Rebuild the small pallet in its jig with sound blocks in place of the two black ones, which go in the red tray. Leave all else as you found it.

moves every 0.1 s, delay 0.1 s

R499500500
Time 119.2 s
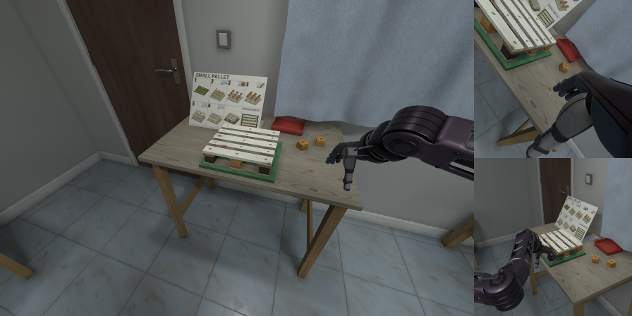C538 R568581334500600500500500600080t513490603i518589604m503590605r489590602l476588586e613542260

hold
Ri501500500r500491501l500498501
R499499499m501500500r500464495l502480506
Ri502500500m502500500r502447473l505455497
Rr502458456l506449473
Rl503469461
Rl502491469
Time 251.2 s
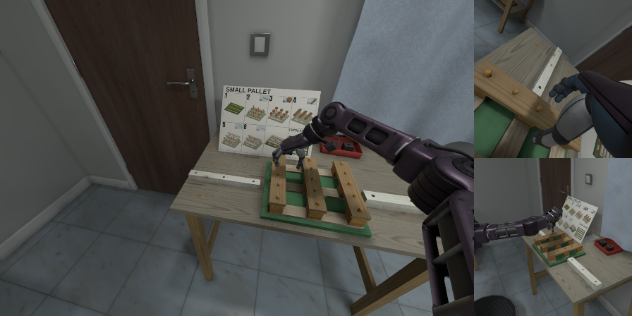C538 R549596361501600500406501533056t513505605i520574605m506574605r492534553l482533549e592552291

R547498489500520500500r500500502l500500501e530497472
R546501489500520500500
R546502490500520500500
R546503490500520500500
R546504490500521500500
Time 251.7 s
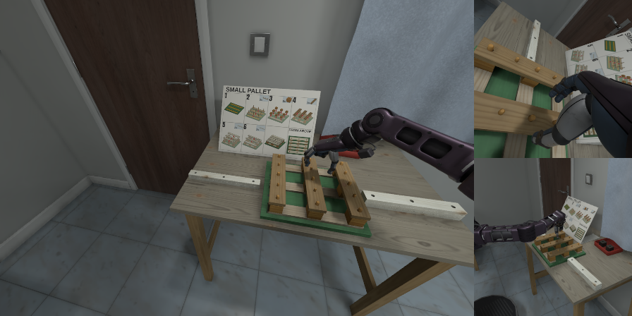C538 R572596357500600500423500564056t513505605i520574605m506574605r492534555l482533550e605552277

R547505489500521499500
R547506489500520499500
R546507490500520500500e512500478
R546507490500520500500
R546507490500521500500
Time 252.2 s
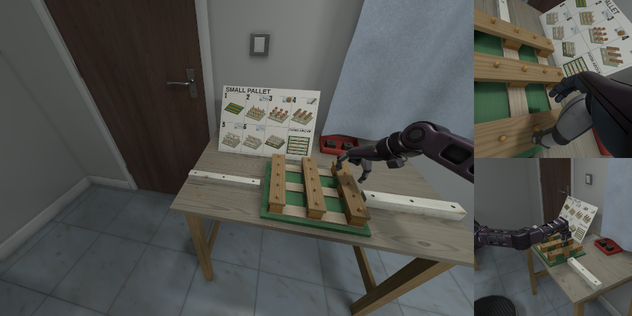C538 R596599352500600500450500587056t513505605i520574605m506574605r492534555l482533550e612553265

R545509490500520499500
R546510490500521499500
R545510490500520499500
R545511489500520500500
R545512490500520500500
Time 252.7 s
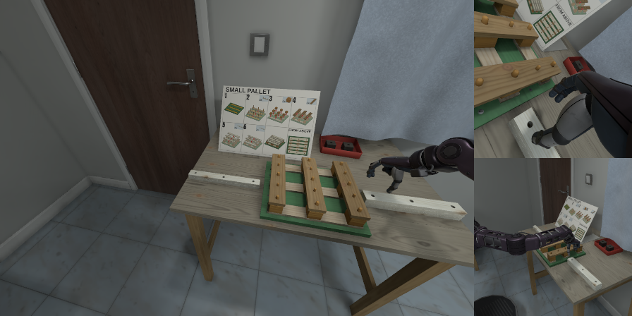C538 R620604347500600500484500599056t513505605i520574605m506574605r492534555l482533550e615556259

R545513490500521500500
R542514491501520499500
R537517491500516499500
R530518493500511499500
R517512496500506499500
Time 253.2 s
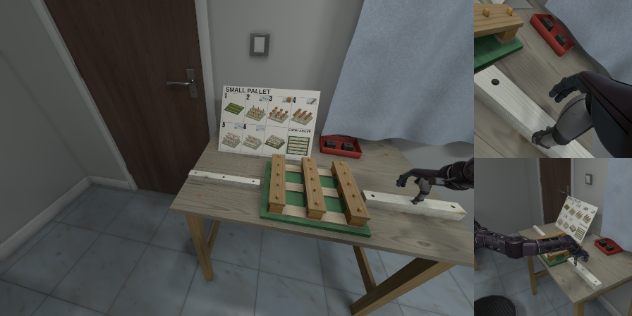C538 R641612343499600500515500599056t513505605i520574605m506574605r492534555l482533550e615559258

R506505498
hold
hold
hold
R498502499t499504500i500495500m500496500
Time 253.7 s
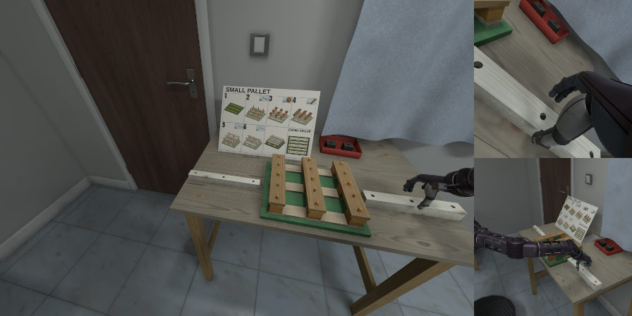C538 R644615342500600500519500598056t513505605i520574605m506574605r492534555l482533550e615559259

R498506498500501500500
R498509498t500501500i500499500m500499500e500500501
R499510499t500506500i500498500m500497500l500500499e499500502
Rt500502500i500499500m500499500l501500500
Rt500507500i500495500m500496500r500500499l500500499
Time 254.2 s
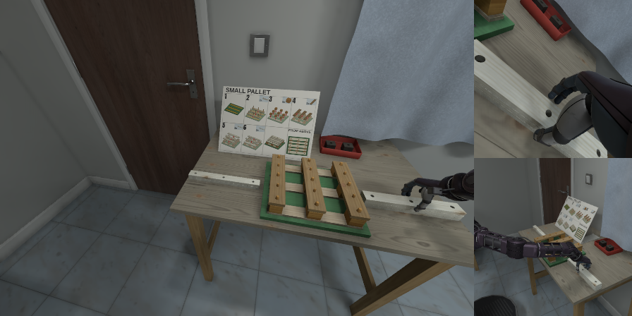C538 R644619342500600500520500598046t513510605i520569605m506569605r492534555l482533550e615560259

Rt500499500i501500500m499500500r500499500l500500501
Ri500501500
Rm500501500r500500501
Rt500504500i500495500m500495500
Ri500495500
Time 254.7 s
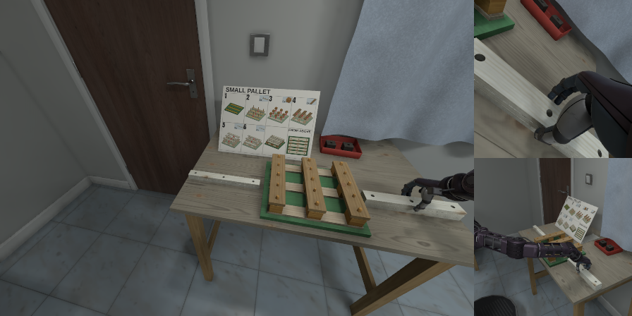C538 R644619342500600500520500598044t513511605i520568605m505568605r492534556l482533551e615560259

Ri500495500m500495500l500500499
Rt500504500i500495500m500495500
Ri500498500m500498500
Rt501512498i499496499m500495498r500500498l500500499
R498500499t501520495i499492498m500492497l501500498
Rt502522494i499490498m500491497r500500497
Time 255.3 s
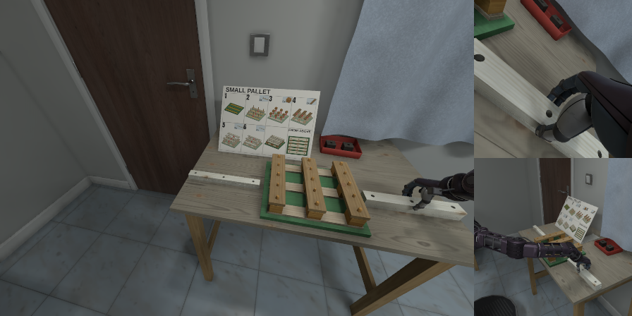C538 R644619342500600500520500598035t513515605i520563605m505563605r492534554l482533549e615560259

R499494499t502522494i499488498m500489497l501500498
R499483500r500500498l500500498
R493470500t501521495r500500498l500500498
R483459498r500500498l500500498
R470457496
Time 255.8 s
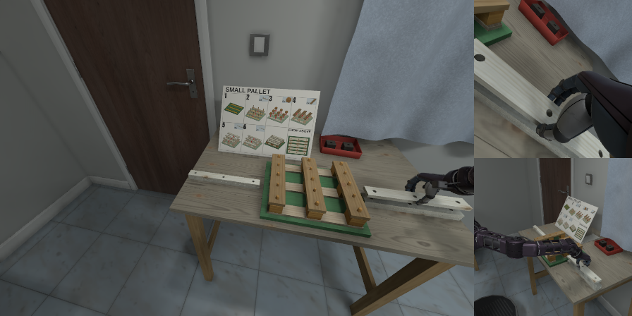C538 R641609341500600500520500598035t513516604i520563605m505563605r492534551l482533546e616557256

R459462494i499489498r500500498l500501498
R450471494
R446478494r500500498
R444483494
R443486493
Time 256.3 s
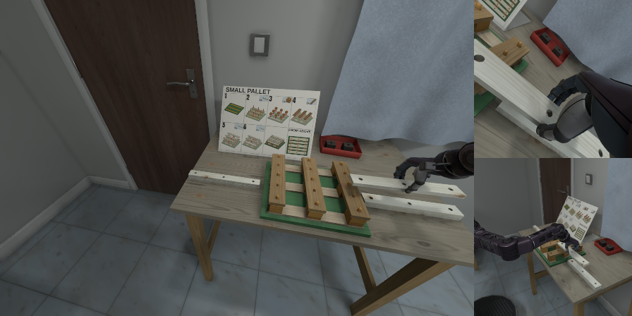C538 R618595339501600501520499598035t512516604i520563605m505563605r492534549l482534544e618555248

R442490493r499501499l500501499
R441493493e498494505
R441495494e497492511
R441497493e495492516
R441500493t502521495r500501499e494492519
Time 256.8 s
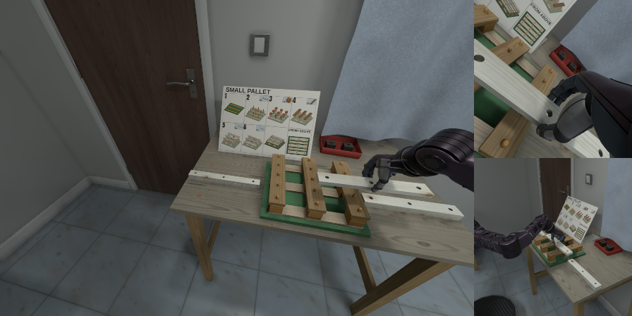C538 R589591335501600501520499598035t512516604i520563605m505563605r491534548l482535543e617552252

R442503493e492492523
R444508493e489491527
R446516494
R459521495
R477524497
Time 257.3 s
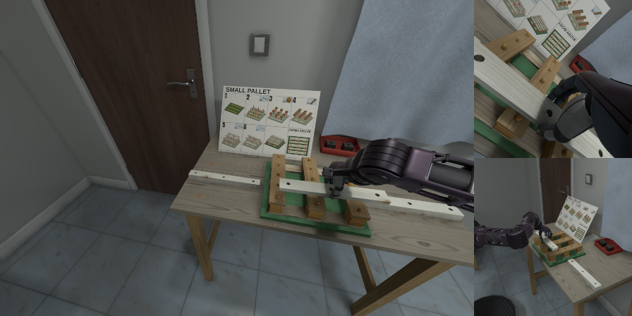C538 R563597332501600500520500598035t513516604i520563605m505563605r491535547l482535543e612549266

R493519498
hold
R499502499
hold
hold
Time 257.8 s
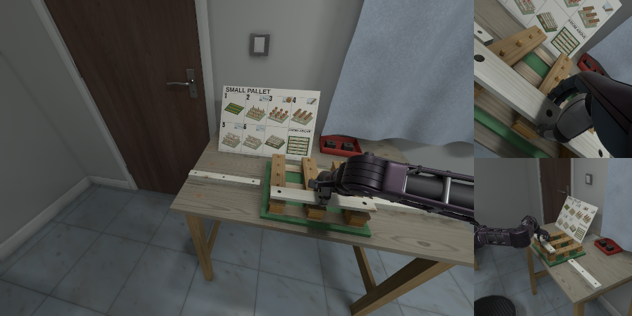C538 R562602332500600500520500598035t513516604i520563605m505563605r491535547l482535543e611550267

hold
R499500500500501501500
R499501500500501502500
R499503499
R499504499
R499505499
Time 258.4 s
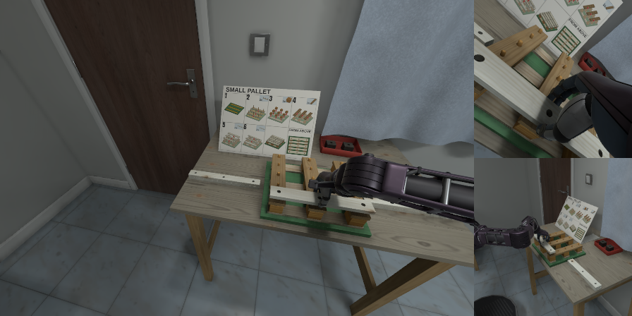C538 R561603332498600500520500598035t513516604i520563605m505563605r491535547l482535543e611551267

R499505500
R499505500
R499505499
R499505499
R499505499
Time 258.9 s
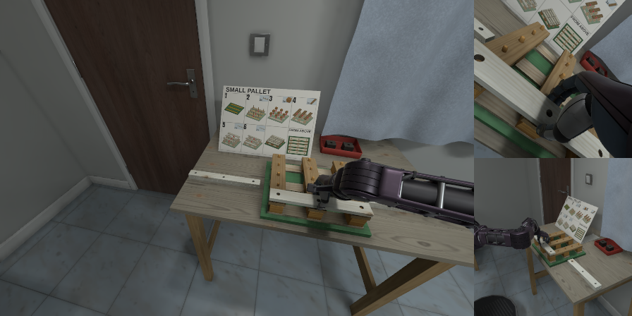C538 R561606332498600500520500598035t513516604i520563605m505563605r491535547l482535543e611552267

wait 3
Rt501511498i499494499m500494499
R500499500t500501500i500500501m500499500
Rt500498500i500502500m500502500
Rt500496500i500504500m500504500
Rt500494500i500506500m500506500r500500501l500500501
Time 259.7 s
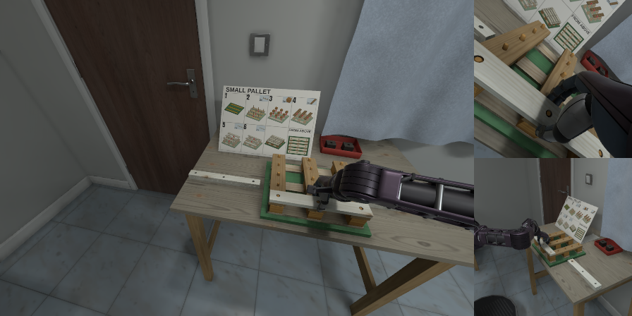C538 R562607332498600500520500598040t513513605i520565606m506565605r491535547l482535543e611553267

R499498500i500504500r500498503l500499503
R500487500t500498500m500502500r500499505
R505475500l500498504
R521471502t500501500r500500502l500500503
R538476504r500500502
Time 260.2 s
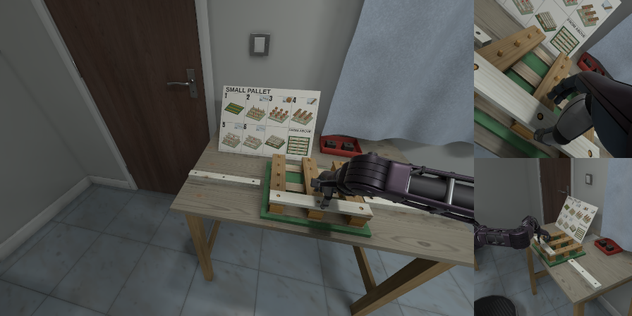C538 R565599332498600500520500598048t512509605i520569606m506569605r491534552l481533548e613551264

R551485506l501500501e512502470
R555495506r500500502l501500501e511506471
R555503506500500499500r500500502e508507476
R555507506l500500501
R556510507
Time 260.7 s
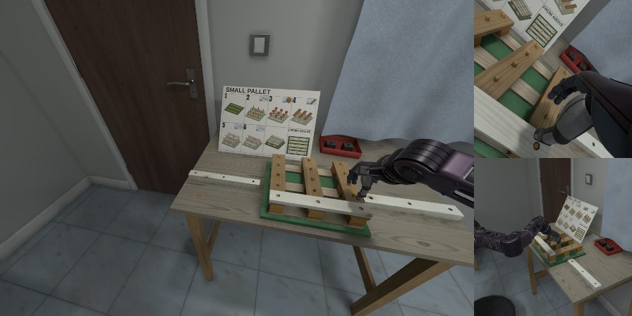C538 R592597336498600500520501598047t512509605i520569606m506569605r492534555l482534549e617553251

R555512506
R555515506l500499501
R553516506
R553517506
R552518506501500498500
